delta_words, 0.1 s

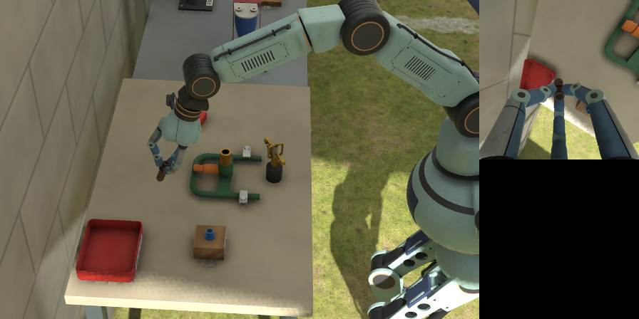R -149 1235 1314, -33 94 -7, 93 32 -19, 11, tips 0 -13 146, 11 7 147, -12 7 147. Base. Camera 2265, 1 68 73, 100 -1 0

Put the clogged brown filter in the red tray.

R left 35 down 20 near 36 tipnear 1 ccw 4 tipleft 6 close 11t500512494i483491490m517490490 B500500500
